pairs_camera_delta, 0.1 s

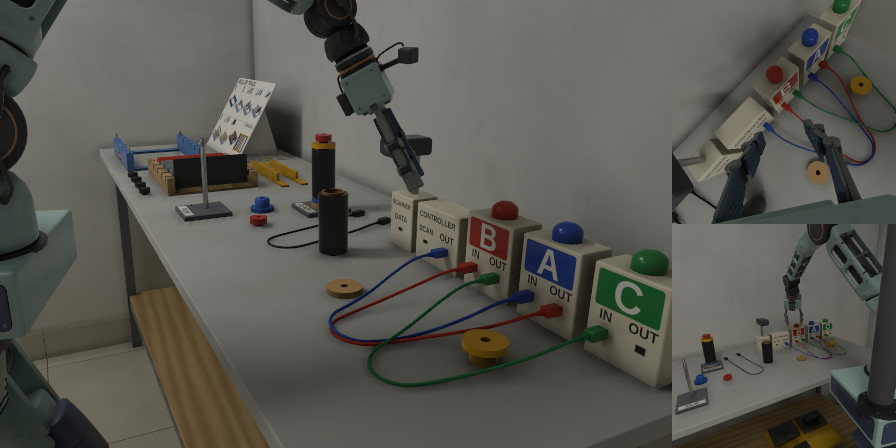R 123 -84 959, 47 86 19, -15 29 -94, 68. Base. Camera 1244, 0 -96 -29

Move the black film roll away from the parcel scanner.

position x=-37 y=-15 z=+48 rotation rx=-1.1 ry=+13.5 rz=+2.0 grip=+10 | base forward=+0 left=+0 turn_left=+0.0
